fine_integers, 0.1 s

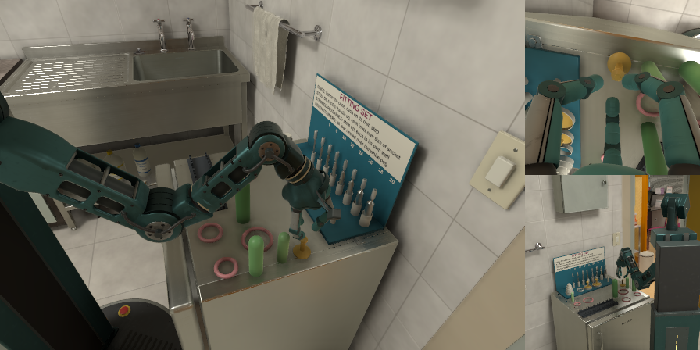R 590 215 87, 10 4 -99, -97 -21 -11, 27, tips 0 -22 152, 19 11 152, -19 11 152. Base. Camera 600 -256 588, -19 77 -61, 97 25 2
59025,21474,8697,-23754,19056,-764,2714,0,-2166,15186,1932,1116,15237,-1875,1082,15220,0,0,0

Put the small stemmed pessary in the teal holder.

59093,20763,7987,-23748,19177,-826,2676,0,-2174,15186,1966,1078,15233,-1904,1053,15216,-12,-1,-4
